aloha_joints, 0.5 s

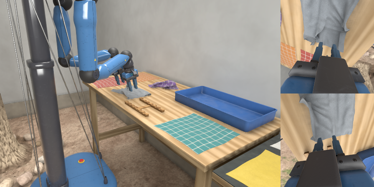R joints -25 -8 113 -5 -91 -69, 409 -79 67, 25 3 -97, 97 7 25, 33. L joints -26 -9 114 -9 -93 -61, 405 92 68, 26 4 -96, -96 -6 -26, 30. Torso joints 735. Base. Camera -263 -1201 478, 52 79 -32, 84 -54 1
[-0.462, -0.150, 1.990, -0.152, -1.620, -1.065, 0.32, -0.443, -0.139, 1.977, -0.080, -1.596, -1.209, 0.35, 0.735, 0.000, 0.000, 0.000]

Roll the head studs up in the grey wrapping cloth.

[-0.397, -0.135, 1.974, -0.056, -1.753, -1.113, 0.32, -0.436, -0.083, 1.918, -0.029, -1.751, -1.210, 0.35, 0.735, 0.000, 0.000, 0.000]
